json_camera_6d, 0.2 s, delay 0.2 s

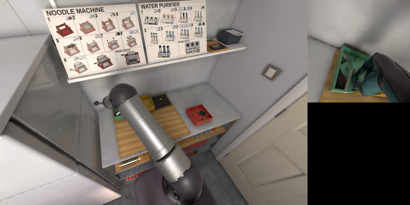R -296 55 974, 1 68 73, -4 -73 68, 1, tips 16 35 124, 16 58 126, 7 43 68, -10 41 61, -22 40 55. Base. Camera 1698, 0 -67 -74
{"arm": {"position": [-0.296, 0.055, 0.974], "rotation": [-0.999, 0.033, -0.020, -0.038, -0.732, 0.680], "gripper": 0.001, "thumb": [0.016, 0.035, 0.124], "index": [0.016, 0.058, 0.126], "middle": [0.007, 0.043, 0.068], "ring": [-0.010, 0.041, 0.061], "little": [-0.022, 0.040, 0.055]}, "base": [0.000, 0.000, 0.000]}

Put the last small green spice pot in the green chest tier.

{"arm": {"position": [-0.348, 0.003, 1.030], "rotation": [-0.979, 0.151, -0.135, -0.202, -0.724, 0.660], "gripper": 0.000, "thumb": [0.017, 0.039, 0.123], "index": [0.017, 0.052, 0.124], "middle": [0.007, 0.043, 0.068], "ring": [-0.010, 0.041, 0.061], "little": [-0.021, 0.040, 0.054]}, "base": [0.000, 0.000, 0.000]}
